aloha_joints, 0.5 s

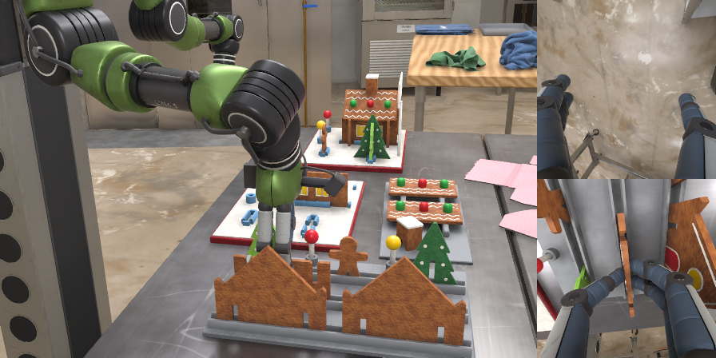R joints 24 9 80 35 -103 70, 483 -338 949, 0 -5 -100, 0 -100 5, 1, tips 0 -8 145, 12 10 146, -12 10 146. L joints 82 -3 89 0 -103 -1, 134 596 911, 6 38 -92, -14 -91 -39, 126, tips 0 75 145, 12 -74 147, -12 -74 147. Torso joints 841. Base. Camera 653 -1046 1334, -24 91 -35, 97 24 -3
[1.432, -0.051, 1.552, -0.004, -1.800, -0.013, 1.00, 0.000, 0.075, 0.145, 0.012, -0.074, 0.147, -0.012, -0.074, 0.147, 0.415, 0.159, 1.399, 0.603, -1.804, 1.225, 0.01, 0.000, -0.008, 0.145, 0.012, 0.010, 0.146, -0.012, 0.010, 0.146, 0.841, 0.000, 0.000, 0.000]

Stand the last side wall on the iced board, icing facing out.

[1.433, -0.050, 1.551, -0.004, -1.800, -0.014, 1.00, 0.000, 0.075, 0.145, 0.012, -0.074, 0.147, -0.012, -0.074, 0.147, 0.332, 0.039, 1.825, 0.673, -1.893, 1.406, 0.00, 0.000, 0.001, 0.141, 0.012, 0.002, 0.143, -0.012, 0.003, 0.143, 0.841, 0.000, 0.000, 0.000]
